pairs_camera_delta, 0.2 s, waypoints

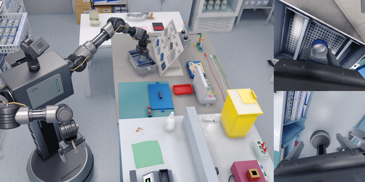R -325 319 1455, -4 69 72, -74 47 -49, 110. L 39 -260 2298, -4 69 72, 58 60 -55, 48. Base. Camera 1532, 4 -69 -72

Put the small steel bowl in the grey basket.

R: position x=+0 y=+0 z=+0 | L: position x=-1 y=+0 z=+0 grip=+12 | base forward=+0 left=+0 turn_left=+0.0
